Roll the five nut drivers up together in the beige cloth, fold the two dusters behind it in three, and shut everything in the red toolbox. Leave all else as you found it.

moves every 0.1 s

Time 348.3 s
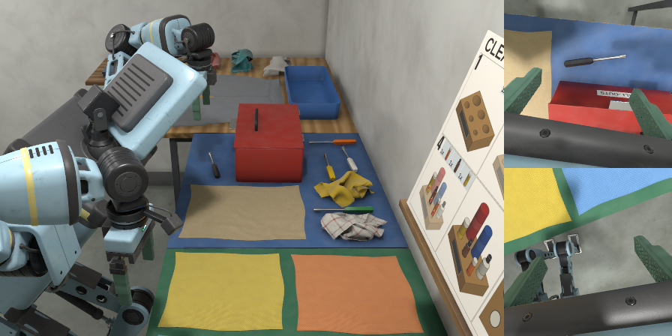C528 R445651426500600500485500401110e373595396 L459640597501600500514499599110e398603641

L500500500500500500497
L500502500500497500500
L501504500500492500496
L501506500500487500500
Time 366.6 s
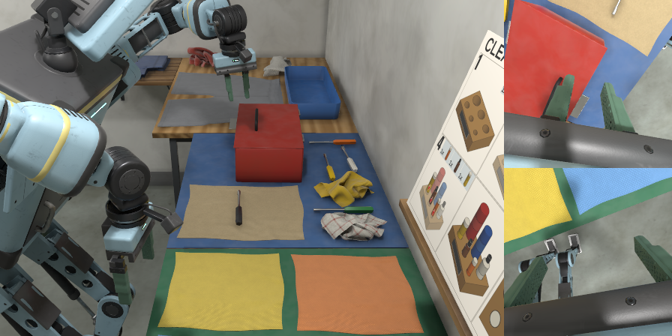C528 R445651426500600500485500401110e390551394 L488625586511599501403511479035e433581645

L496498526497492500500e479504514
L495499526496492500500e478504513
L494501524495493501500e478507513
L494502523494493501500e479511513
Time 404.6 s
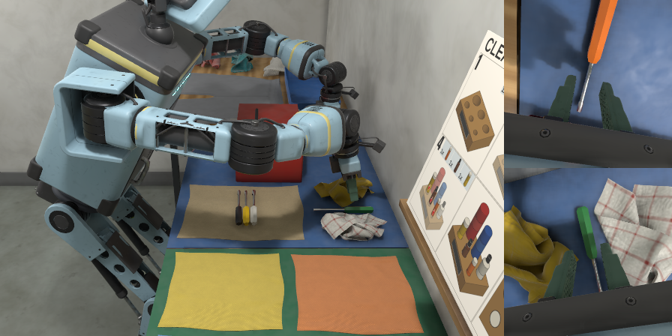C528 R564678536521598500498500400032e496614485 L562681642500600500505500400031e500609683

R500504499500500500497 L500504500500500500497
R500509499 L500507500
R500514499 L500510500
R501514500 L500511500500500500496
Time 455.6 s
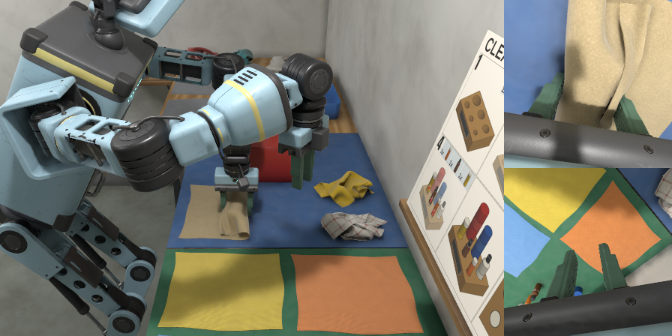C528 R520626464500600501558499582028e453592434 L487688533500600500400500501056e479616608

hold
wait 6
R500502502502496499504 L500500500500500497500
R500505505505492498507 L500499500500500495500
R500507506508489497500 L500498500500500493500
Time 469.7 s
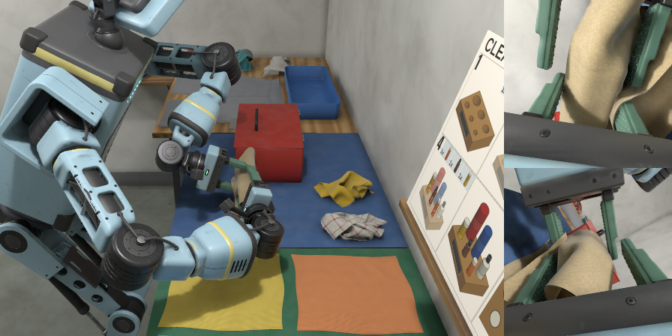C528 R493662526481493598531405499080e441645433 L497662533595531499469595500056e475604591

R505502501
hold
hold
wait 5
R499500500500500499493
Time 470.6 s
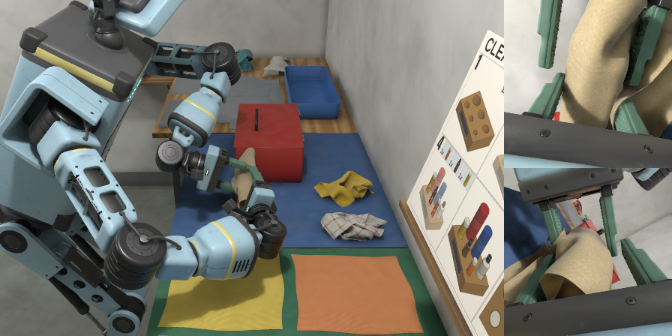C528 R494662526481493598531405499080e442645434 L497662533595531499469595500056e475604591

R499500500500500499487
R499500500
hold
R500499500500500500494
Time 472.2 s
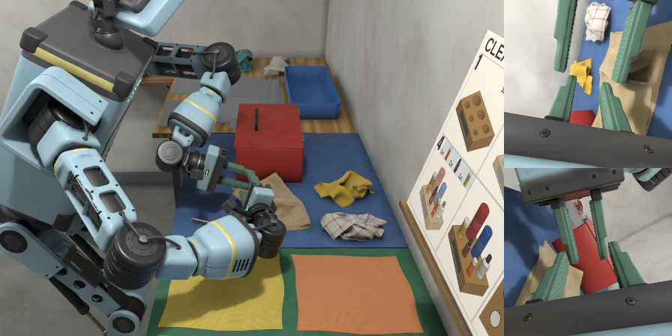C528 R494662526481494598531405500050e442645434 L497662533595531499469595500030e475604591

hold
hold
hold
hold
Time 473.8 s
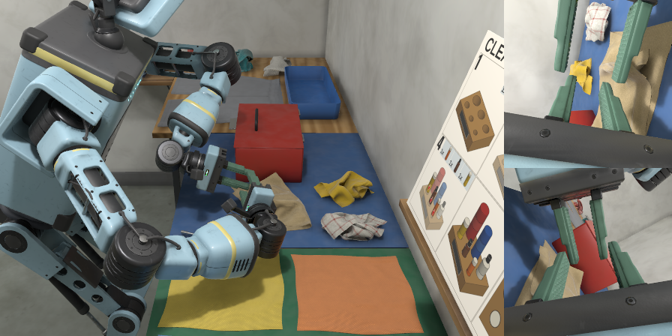C528 R494662526481494598531405500050e442645434 L497662533595531499469595500030e475604591

hold
hold
hold
hold
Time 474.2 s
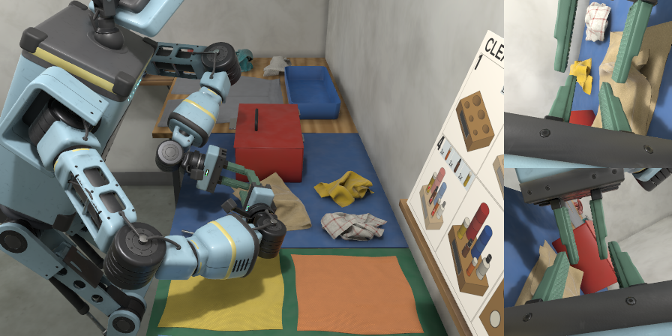C528 R494662526481494598531405500050e442645434 L497662533595531499469595500030e475604591

R500498494500499496497 L500499500500500502500
R499497488500497491495 L500497500500500504500
R499495483501496488500 L499495500500500505500
R499495481501495486497 L499495500500500506500
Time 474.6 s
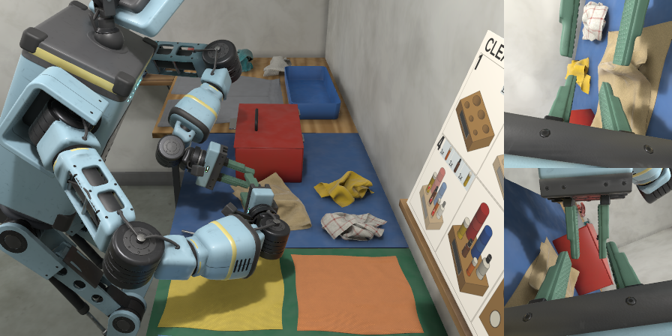C528 R493661522477496597520402501045e441643433 L497661533594535499465594500030e476603592

R500494480500494484500 L500495500500500507500
R500494480500493484500 L500495500500500508500
R501492480499493484500 L500495501500500508500
R502493480498493485496 L500494502500500508500
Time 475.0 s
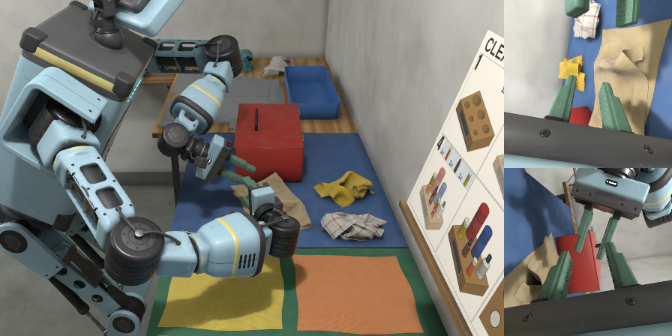C528 R493657512466505594493400502039e442640432 L497658533588547500453588500030e477600596

R503492480497493485500 L500494501500500509500
R503492481497493484500 L500494501500500509500
R504491481497492484500 L501494501500500508500
R504491482496492485500 L501494502500500508500
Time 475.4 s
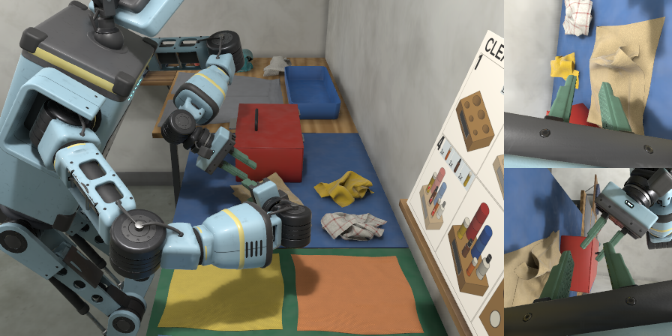C528 R494654504459518589470405505038e445636431 L497656534582558500442582500030e478598601

R505491482496493485500 L500494502500500509500
R505491482496493485496 L500494502500500509500
R506491482496492485500 L500494502500500509500
R506491482495492485495 L501494502500500509500
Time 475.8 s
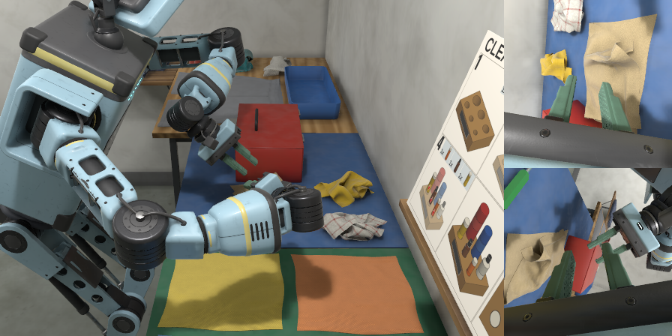C528 R497650496455533583449414507033e447631431 L497653535573568500432573500030e478597606

R506490482495492485500 L501494502500500509500
R506490482495493485500 L501494502500500509500
R507490482495493485500 L500493501500500509500
R507489482494492485500 L500492500500500509500
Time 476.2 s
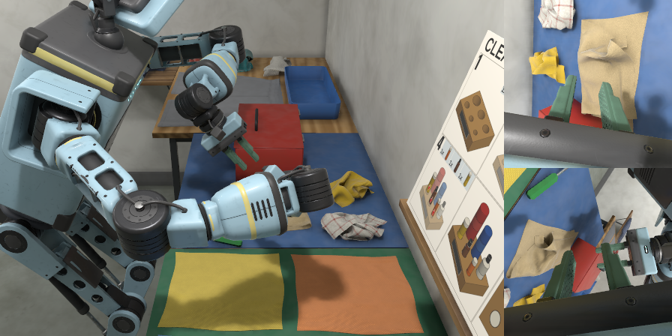C528 R499645488456550575430428506033e449625431 L497650535563578500422563500030e479596609

R507489483494492486500e504483499 L500493500500500510500
R507489483494492486497 L500493500500500510500
R507489482493492486500 L500492500500500510500
R507488482493493486500 L500492499500500510500
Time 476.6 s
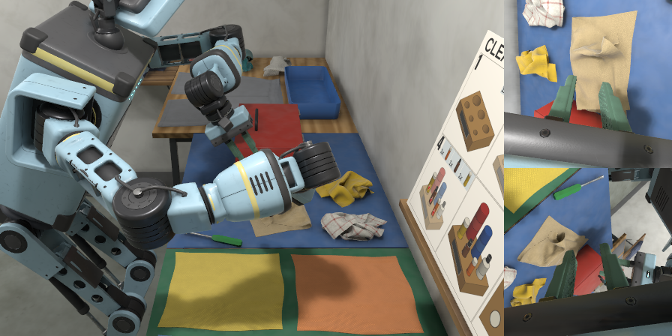C528 R502640481460565564416445503030e450619430 L497647535550586500414550501030e479595612

R507488482493493486500 L500492499500500510500
R508487483492492486500e499483498 L500491498500500510500
R508487483492492487500e500478498 L500491497500500510500
R508486483491493487500e498478497 L499491496500500511500
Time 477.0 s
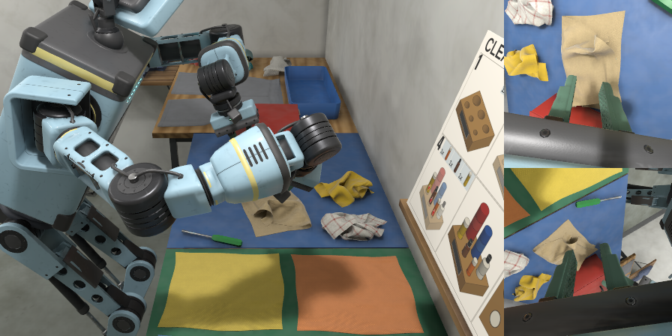C528 R505635473468580551407463499030e450611430 L497643534537593500407537501030e479595612

R508486483490493487500e497478497 L499490495500500512500
R508485484490493487500e496478497 L499490495500500511500
R508484484490493487500e495479497 L499489495500500511500
R508484484490493488500e496480498 L499489494500500511500
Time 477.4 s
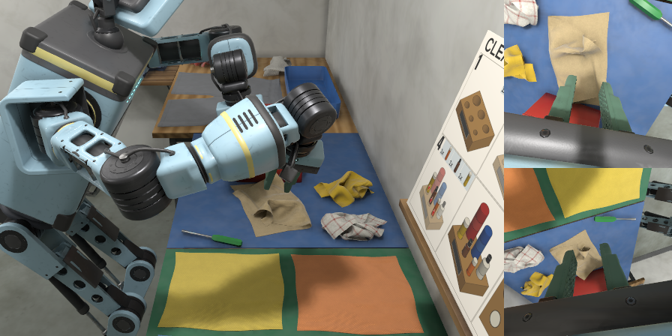C528 R508628466480591536402481493030e449602428 L496639532520598500402520501030e479594609

R508485484490494489500e495483498 L500490494500500511500
R507486485491495490500 L499491495501500510500
R506487488492495491500 L499491496500500508500
R506490490493495492500 L499493496500500507500
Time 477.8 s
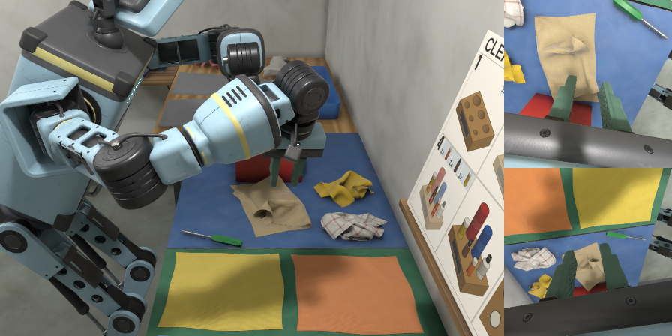C528 R511623461490597524401493488030e448596428 L496635530507600500400507501030e478594605

R505491492495496493500 L500494497500500506500
R504493493496497494500 L500495498500500505500
R502496495e498495499 L500497499500500503500
Re499494500
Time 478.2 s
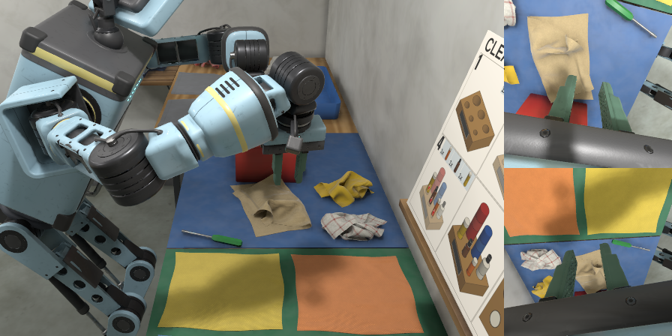C528 R513620458497598517401500483030e446595427 L496633529500600500400500501030e477594603

hold
hold
R498504506499496499497 L499503504501499500500
R496510511499491499500 L498507510502498500497
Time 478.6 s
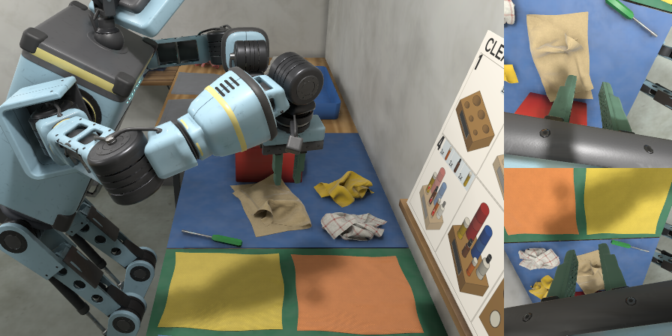C528 R512621459497599517402500481027e446594427 L495634530500600500400500500030e478594603

R495514515498487499500 L497510514503498500500
R495515517498485499497 L496511516503497500500
R495516519498484498500 L495512517504497501500
R494517519499483498500 L495512517504497501496e501498513
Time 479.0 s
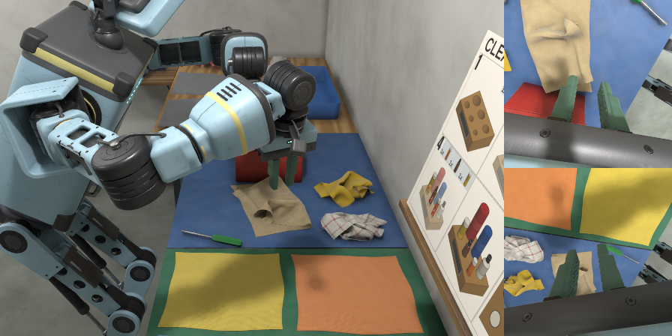C528 R510627466496599513408502461024e447596427 L494638537499600505400499496027e479596608

R494518519499483499500 L495513517504497500500e501497512
R494518519498483499496 L495512518503497500500e501499515
R495518519498483499500 L495513517503497501500e501504514
R495516520499483498500 L496511517504497501496e501505511
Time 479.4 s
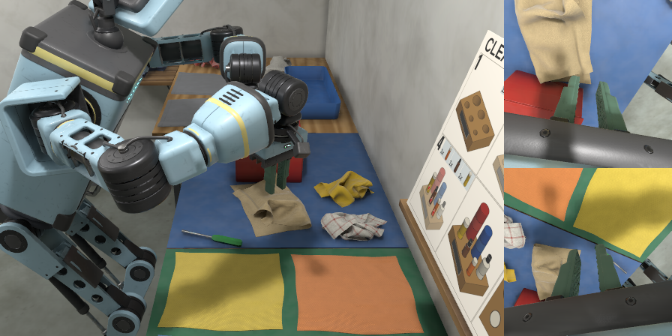C528 R508636475496599509423503436020e448599428 L492644545498599511400499491019e479596614

R494517520499484498500 L495513517504497501500
R494518519498484499496 L495514517504497501500
R495516519498483498500 L495511517504497500500
R495518519498483498500 L495513517504497500496
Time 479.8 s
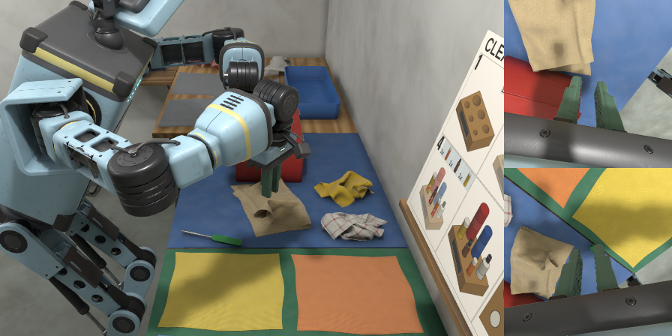C528 R505643484497600506441503419016e451602430 L490650552497599516401499487015e480599618

R495518519499484498500 L495514517503497501500e500500510
R495519519499484499496 L496514516503497501500e499493510
R496520519498483499500 L496514516504497500500e499495508
R496521519498483499500 L496515516504497500495e500503507
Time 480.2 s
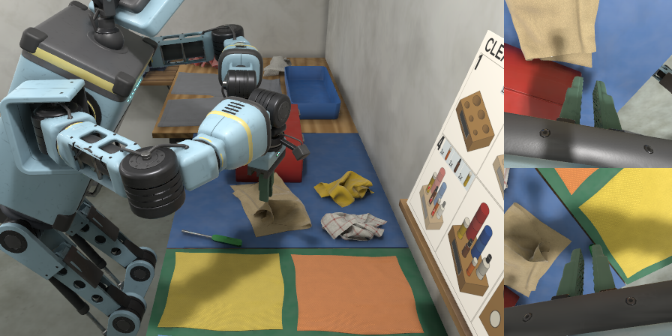C528 R503652492498600502463501407012e454605433 L488656559496598522402500482010e479598623

R496522519499483499500 L496516515504497501500e500506508
R496522519499484499496 L496517514504497501500
R496523520499483499500 L496518513504497501500
R497525519499483499500 L497520513504497501500
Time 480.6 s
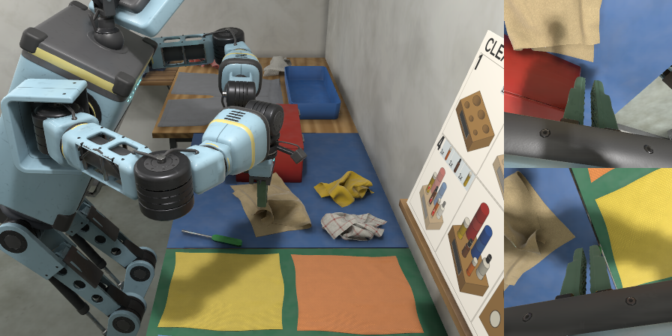C528 R502662500499600500487500401007e458609437 L486664565493596527403499478010e479601626

R498527519500483499500 L498521512504497501500
R499529518500484499500 L498523510504498501497
R499531517500485500500 L498525508504498501500
R500529516500486500493 L499524506503498501490
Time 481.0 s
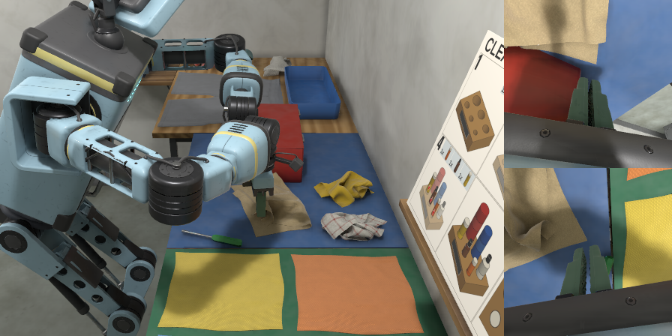C528 R501674508500600500511500401007e462615442 L485674569491594532403499474000e480606626

R500527514500487500500 L499522505503498500500
R500523513500489500500e506508510 L500519505503498500500
R500519511500491500500e505505509 L499516504
R500515508500493500500 L500512503502499501500
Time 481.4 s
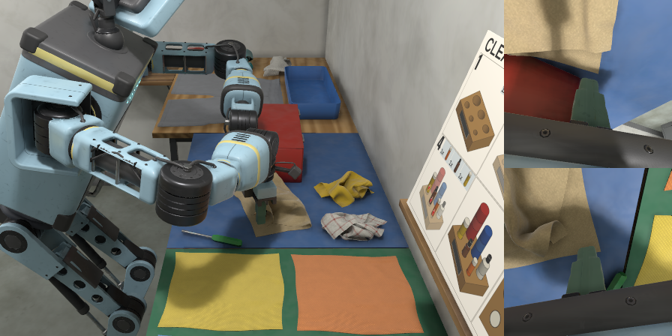C528 R501684513500600500526500403000e465619447 L485681571490593535404500472000e480611625

R500509504500496500500 L500507502
L500503500500500500500
R500500500
hold
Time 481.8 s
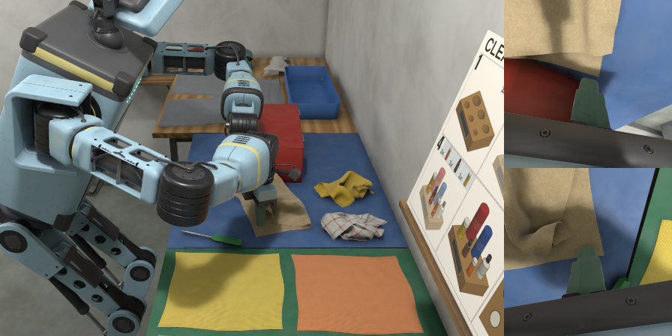C528 R501685514500600500528500404000e465620448 L485683571489593536404500472000e480612625

R500501500 L500500500
R500505499 L500505500
R501509499 L500510499
R501511499 L500512498
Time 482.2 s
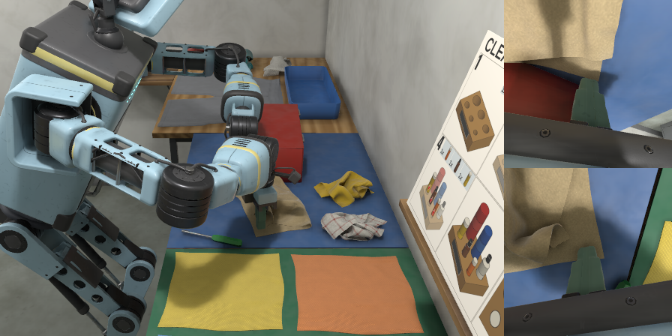C528 R501687513500600500528500404000e465621448 L485685571489593536404500472000e480613625

R502511499 L500511498
R501509499 L500509499
R501506499 L500506499
R500503500 L500503500
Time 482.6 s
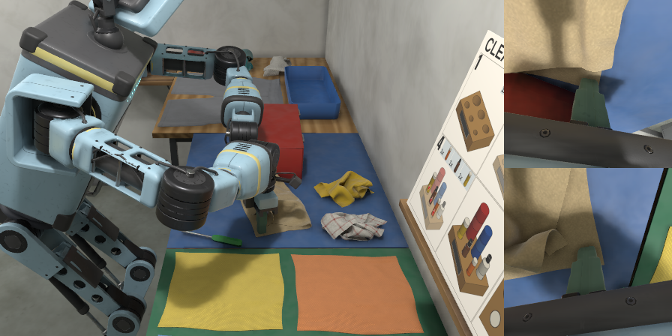C528 R502691513500600500528500404000e465622448 L485688571489593536404500472000e479615623

R500503500
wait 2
R496503499 L497502500500501500500
R491503499500501500500 L494502501
R487503499500502500500 L492502501500502500500
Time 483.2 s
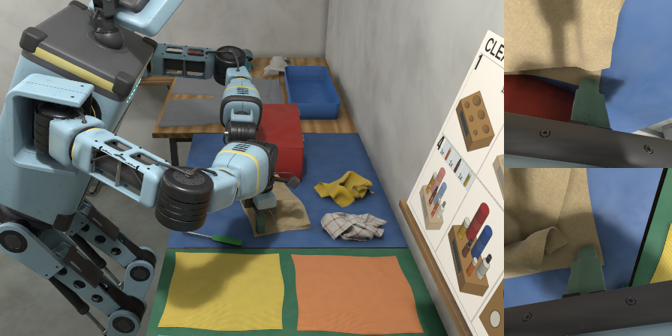C528 R501691513500600500528500404000e464622447 L484688571490593536404500472000e479615624

R486503499500503500500 L491502502500503500500
R484503499500503500500 L490502502500503501500
R483503499500503500500 L490502502500503501500
R483503498500503501500 L490502501500503500500
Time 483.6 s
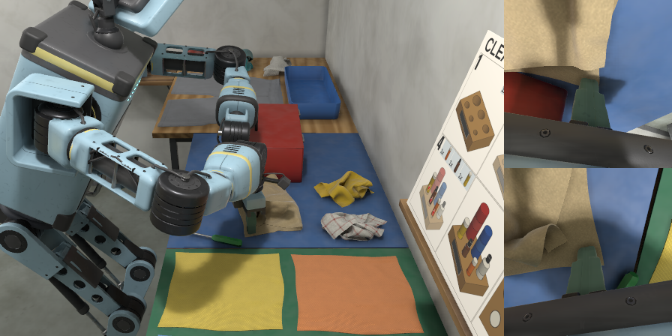C528 R495691513501600500524500403000e462623445 L481688571491593536403500477000e479615624

R483503498500503501500 L490502501500503500500
R483503499500503501500 L489502502500503500500
R483503499500503500500 L489502502500503501500
R483503498500503500500 L490502502501503501500
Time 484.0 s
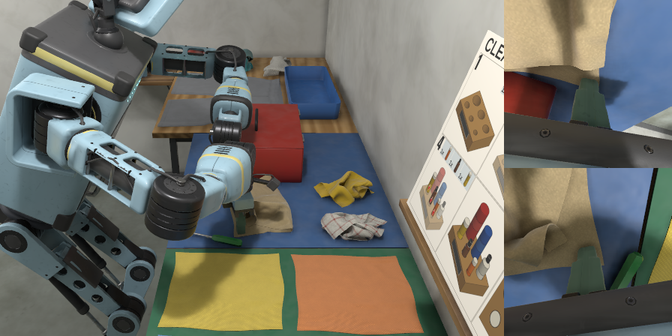C528 R488691513501600500519500402000e460624442 L477689572493593536402500481000e479615625

R483504498500503501500 L490502502501503500500
R483504498500503501500 L489502501500503500500
R483504499499503501500 L489502501
R482504499499503501500 L490502501500503501500
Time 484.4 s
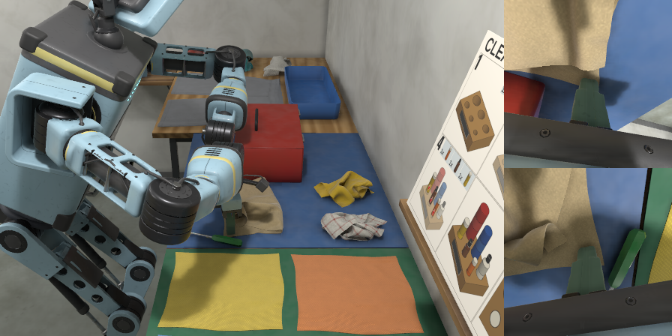C528 R481691512500600500515500401000e459624440 L472689572495593537401500485000e479615625

R482504499500503500500 L490502502500503501500
R483504498500503500500 L489502501500503500500
R483504498500503501500 L489502501500503500500
R482504498500503501500 L490502501500503500500
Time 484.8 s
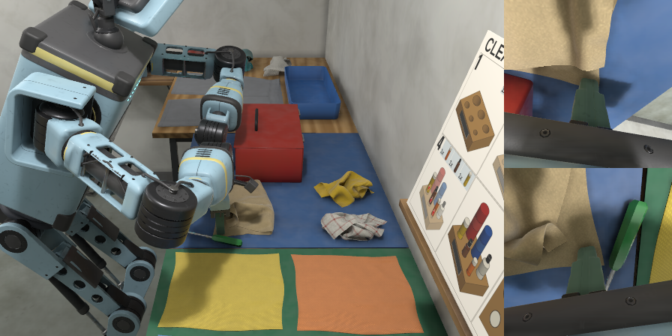C528 R475691512501600500510500401000e457625439 L468689572496593537401500489000e479615625

R482504498500503501500e497500497 L490502501500503501500
R483504498500503501500 L489502501500503501500
R483504499500503501500 L489502501501503500500
R482504499500503501500 L490502501501503500500e501498496
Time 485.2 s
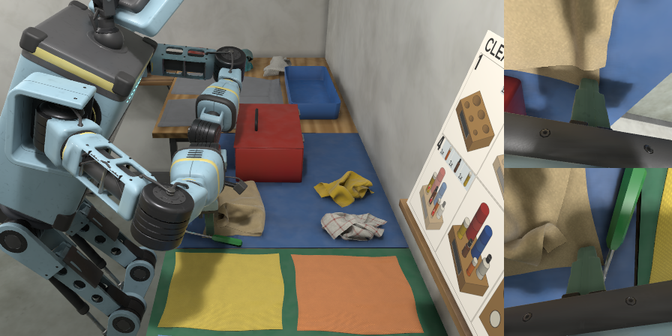C528 R469691512500600501507501400000e456625437 L465689572498593537400500493000e479616624

R483504498499503500500 L490502500500503501500
R483504498499503500500 L490502500500503501500
R484503498500503501500 L491502501500503500500
R486504498 L492502501
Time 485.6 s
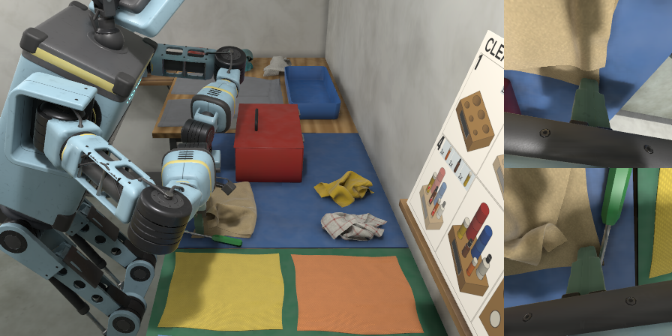C528 R463691512501600500502500400000e454626436 L461689572499593537400500498000e480615622

R488504499500502501500 L493501501500502500500
R489504499 L494501501
R492504499500501500500 L495502501
R495504498 L497502500500501501500
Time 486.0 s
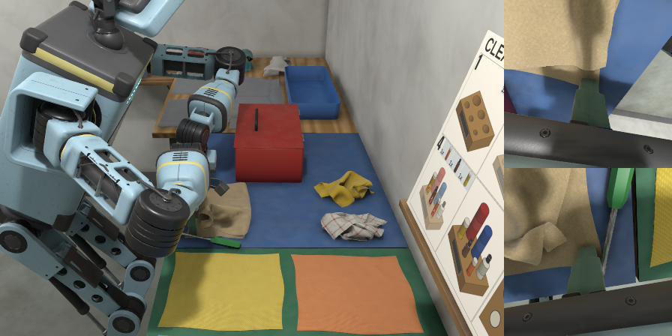C528 R458691512501600501500501400000e453627435 L458689572500593537400500500000e480615622

hold
R498504499
hold
R498503499499500501500 L499500501
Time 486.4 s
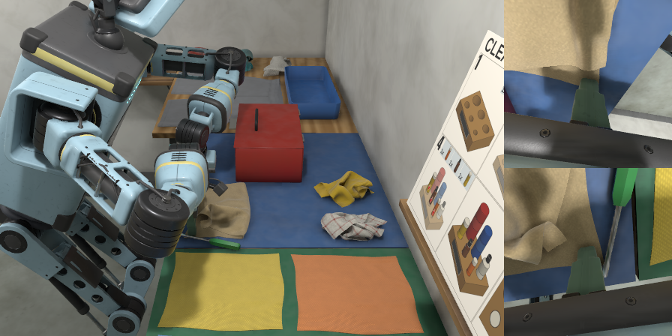C528 R458691512501600501500501400000e453627435 L458689572500593537400500501000e480616622

R499498499 L500496501499504500500
R499491499500500500510 L501490500497508500510
R500486500500500500508 L501486498496512500508
R500485501500500500508 L501485497495514501506
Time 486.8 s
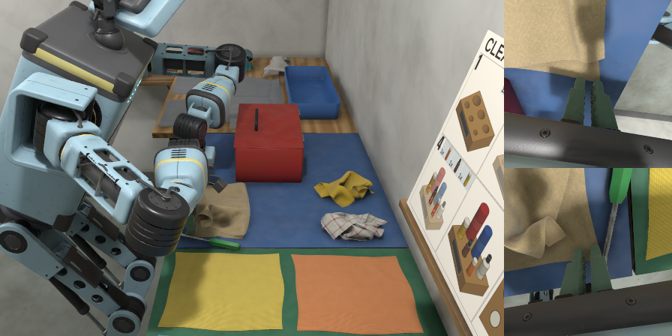C528 R457687512500600500500500400006e454626435 L458685572504594534401500512010e480613623

R502487502 L502487496495515502500
R502490502500500500505 L502490496495516502505
R502492502 L502492495496517502500
R502492503500500500504 L502493495496517503503
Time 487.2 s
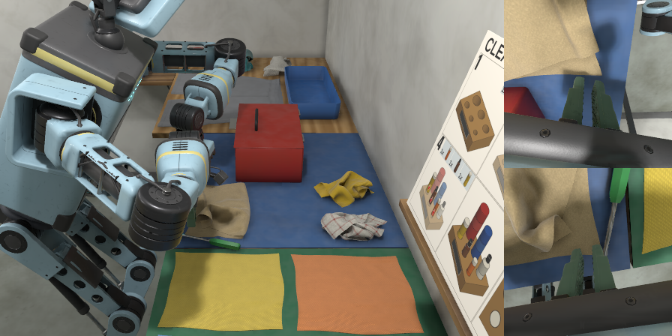C528 R458683512500600500500500400013e455624436 L459680570508596526406499535012e480609626

R503492503 L502494494496517503500
R503493503500500500504 L502494494496516502503
R502494503 L502495494496516502500
R502495503499500500504 L501495495496517503503e499494506
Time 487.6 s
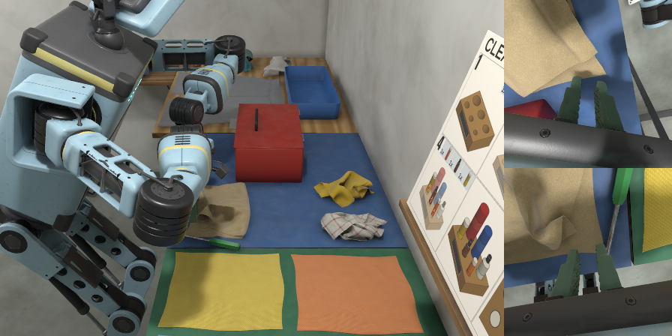C528 R459679514500600500500500400021e456622437 L460678567510598518418498557018e479608628

R502495504 L501495495496517503500e499494507
R503495504500500500503 L501496495496517503503e499496507
R502495503 L501497495496516503500
R502496503500500500503 L501497495497516502503
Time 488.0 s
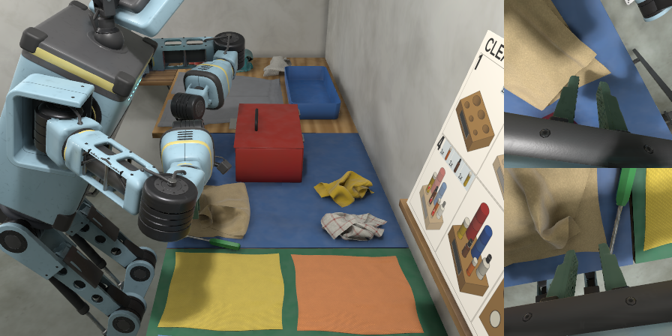C528 R460677515500600500500500400028e458621439 L460676565509599510435498576024e479606631

R502497504 L501497495497517502500
R502497504500500500503 L500498495497517503500
R502497503 L500499496498517503500
R501498503 L500500496498517503504
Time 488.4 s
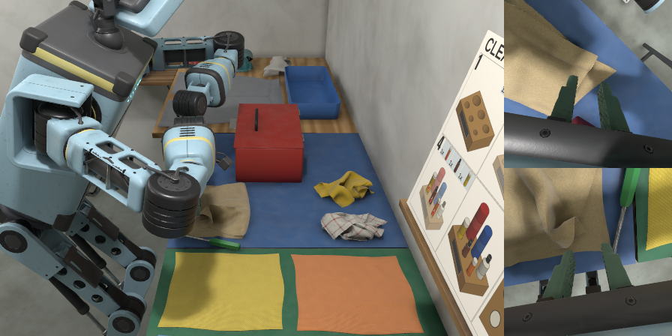C528 R461676517500600500500500400034e460620440 L460675563507600504456499590027e479606633

R501499503 L500500497498517503500
R501500504500500500504 L499500497499516503500
R501500504 L499501497499515503500
R501500503 L499501497499515502503
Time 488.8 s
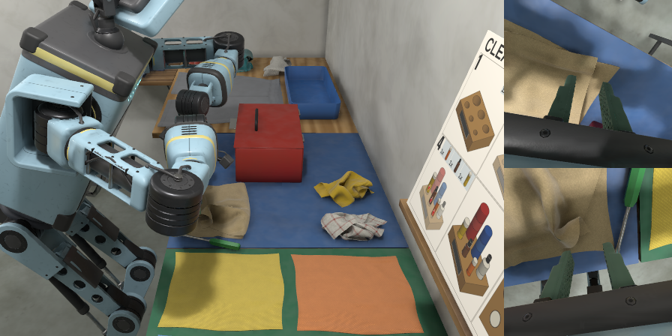C528 R461675518500600500500500400038e461621442 L460675562503600501480499598031e479606634

R501500503 L500501498499513502500
R501500502 L499501498499511502500
R501500502 L500501499499509502500
R501500502500500500503e502497501 L500500499500508501500e500497499
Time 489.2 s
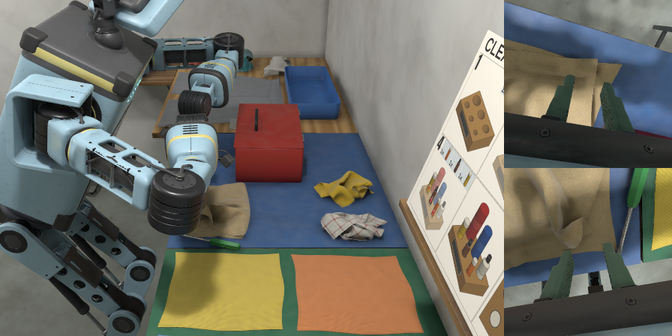C528 R462675519500600500500500400038e461621443 L460675561500600500497500600034e478607634

Re501498500
L499500500500501500500
hold
L500501500
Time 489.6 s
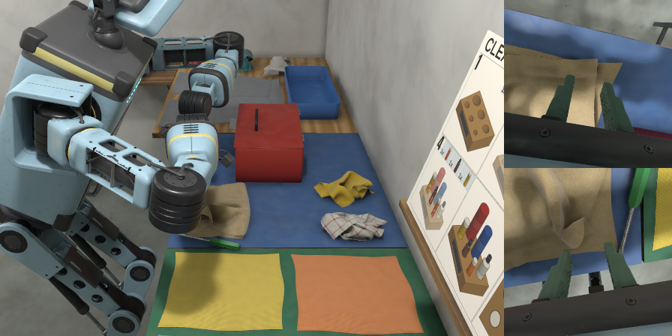C528 R462675520500600500500500400041e462620443 L460676561500600500501500600034e478606634

hold
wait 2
R502504500500500500497 L498504499
R504508500500500500494 L496509497500500500497
R505511501 L495513496
